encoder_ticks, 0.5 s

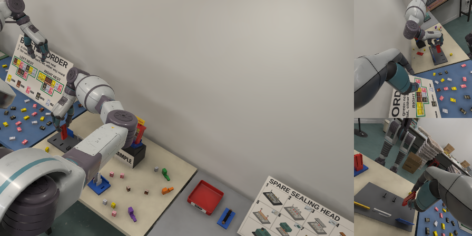R joints 85 -7 -91 62 112 -95 -109, 538 264 138, -3 1 -100, -100 5 3, 12, tips 21 36 153, 23 81 154, 9 55 79. L joints 79 67 -57 70 113 -88 -73, 674 565 328, 0 0 -100, -26 96 0, 16, tips 22 -32 153, 23 -84 154, 9 -54 93. Torso joints 546. Base. Camera -224 -643 1274, 69 30 -66, 53 -83 17
3017,1973,1010,2749,3318,972,809,12,21,36,153,23,81,154,9,55,79,2948,2812,1404,2844,3335,1045,1215,16,22,-32,153,23,-84,154,9,-54,93,546,0,0,2048

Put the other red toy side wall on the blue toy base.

3024,2157,1017,2900,3324,961,807,0,22,48,149,25,69,151,9,55,79,2948,2812,1404,2844,3335,1045,1216,17,22,-32,153,22,-84,154,9,-54,93,546,0,0,2048
